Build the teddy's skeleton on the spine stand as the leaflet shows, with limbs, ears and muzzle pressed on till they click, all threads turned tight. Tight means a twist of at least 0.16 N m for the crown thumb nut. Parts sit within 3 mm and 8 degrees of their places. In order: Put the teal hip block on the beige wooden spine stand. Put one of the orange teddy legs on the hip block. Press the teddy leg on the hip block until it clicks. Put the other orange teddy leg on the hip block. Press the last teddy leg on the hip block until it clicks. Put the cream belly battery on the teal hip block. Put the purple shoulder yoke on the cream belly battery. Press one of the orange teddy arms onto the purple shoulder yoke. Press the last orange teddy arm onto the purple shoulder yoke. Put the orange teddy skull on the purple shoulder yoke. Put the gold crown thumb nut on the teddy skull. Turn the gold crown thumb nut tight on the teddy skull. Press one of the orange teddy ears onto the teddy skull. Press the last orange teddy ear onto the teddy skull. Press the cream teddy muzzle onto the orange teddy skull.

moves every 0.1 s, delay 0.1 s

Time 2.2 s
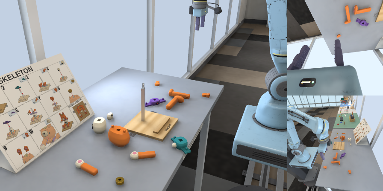C526 R563568562500600499453500412072e617505502

hold
R498500496499501500500
R496500489498502499500
R492502477497503498500
R487505464496506497500
R482509453494508496500
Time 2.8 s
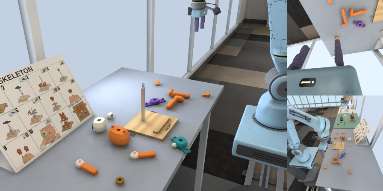C526 R560569552503600495448497414072e618505500

R479514447492508496500
R478521443492509495500
R479526445493509495500
R479531446493508495500
R480534449493508495500
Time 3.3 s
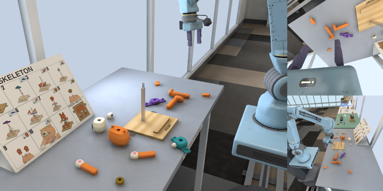C526 R548581523510598481435492425072e612506496

R481536449493508495500
R481537450494508495500
R481537451494508494500
R480537450494508494500e466514484
R480536451494507495500
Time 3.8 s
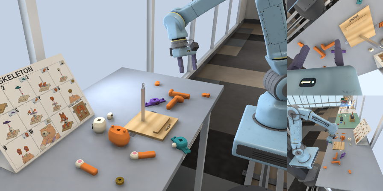C526 R538601495516593468423492437072e596511490

R481537450494507494500
R481537452494507494500
R481538451494507494500
R481537452495507494500
R481538453495507494500
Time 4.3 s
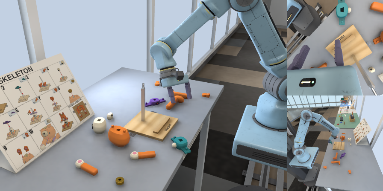C526 R527621468522587456414496449072e577523481

R483536457495506494500
R487533463496505495500
R491526472497504497500e481521484
R496517483
R500510492
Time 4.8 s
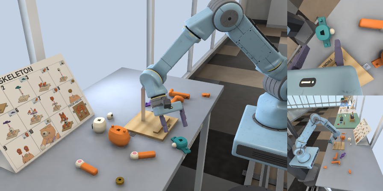C526 R521637450525582449410500456072e565535472

hold
hold
hold
hold
R501505497500500499500
R504511494
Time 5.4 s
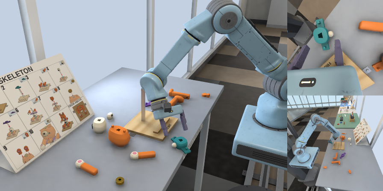C526 R522638450525582449410500456072e564536472

R506517490
R508520488
R508517490
R507510495
hold
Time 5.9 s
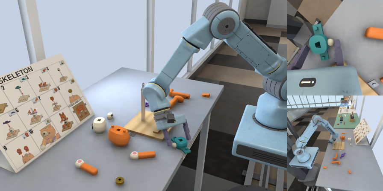C526 R525647445526582449410501456072e562540469

hold
R500500500
R500500500499500499476
hold
R500500500500500500500
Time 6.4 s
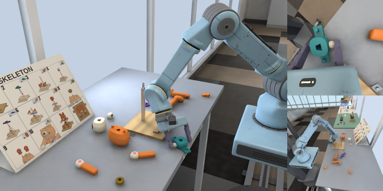C526 R526647445526581448410501456060e561540469

hold
hold
hold
hold
hold
R499494500
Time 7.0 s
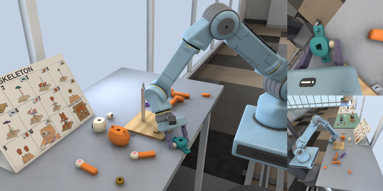C526 R526647445526582448410501456057e561540469

R499485501500501500500
R497473505501503500500
R493463510502505500500
R486455518502510501500
R481451526503515501500
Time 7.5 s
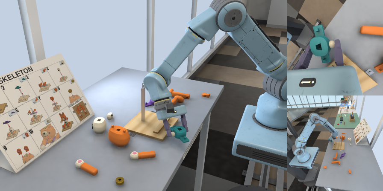C526 R522631449521583448406501465057e569531472

R477453532503518500500
R474456534503520501500
R471459538502522501500
R471462540501523501500
R469465542499524501500e504496510
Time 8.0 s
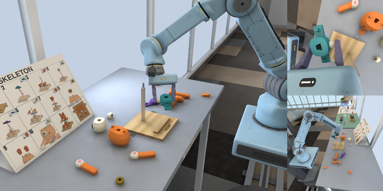C526 R508608469500585448400501503057e577523479

R469467542498524502500
R469474541497524502500
R471482539497522501500
R478494530497517501500
R486503519498511501500
